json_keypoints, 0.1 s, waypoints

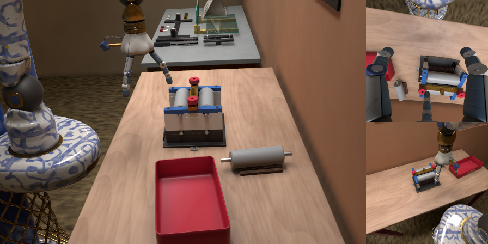R 356 162 208, 0 0 -100, 4 100 0, 142, tips 0 -81 147, 70 41 147, -70 41 147. Base. Camera 934 -811 627, -38 81 -44, 92 39 -6
{"arm": {"points": [356.2, 162.2, 328.3, 353.0, 81.2, 208.3, 359.4, 243.1, 208.3], "thumb": [0.0, -81.3, 146.7], "index": [70.4, 40.6, 146.8], "middle": [-70.4, 40.6, 146.8]}, "base": [0.0, 0.0, 0.000]}

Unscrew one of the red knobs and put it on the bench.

{"arm": {"points": [371.2, 167.4, 327.8, 338.4, 105.0, 207.8, 403.8, 229.6, 207.7], "thumb": [0.0, -67.7, 146.9], "index": [58.4, 34.4, 147.0], "middle": [-58.4, 34.4, 147.0]}, "base": [1.0, 0.1, 0.000]}
